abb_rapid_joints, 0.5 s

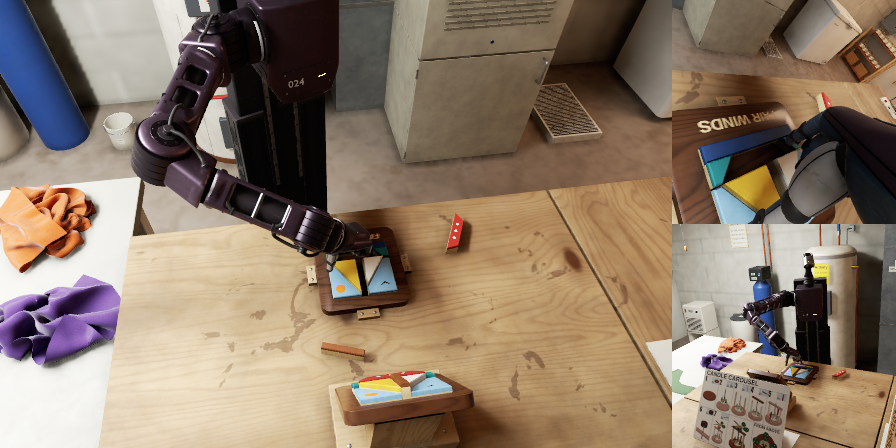R joints 93 41 -117 94 130 -47 -73, 456 -86 72, 1 0 -100, -22 98 0, 56, tips 13 -8 104, 13 84 105, 5 37 62, -8 34 55, -18 33 50. Torso joints 710. Base. Camera 943 -378 874, -55 30 -78, 48 88 0
MoveAbsJ [93.0,41.0,-116.9,94.0,129.6,-46.5,-73.2], vmax, fine, tool0;
g_MoveTo 56.3;
Set_thumb [13.0,-8.4,103.8];
Set_index [12.8,84.5,105.3];
Set_middle [4.9,36.6,62.4];
Set_ring [-8.5,34.2,55.0];
Set_little [-18.1,32.8,50.1];
Set_torso [710.5];
Set_base [0.0,0.0,0.0];

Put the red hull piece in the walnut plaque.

MoveAbsJ [101.7,26.0,-129.8,98.8,122.6,-20.8,-36.7], vmax, fine, tool0;
g_MoveTo 28.4;
Set_thumb [13.0,8.2,104.7];
Set_index [12.9,68.5,105.2];
Set_middle [4.8,36.2,62.6];
Set_ring [-8.5,34.2,54.3];
Set_little [-17.9,32.8,50.1];
Set_torso [707.9];
Set_base [0.0,0.1,0.0];
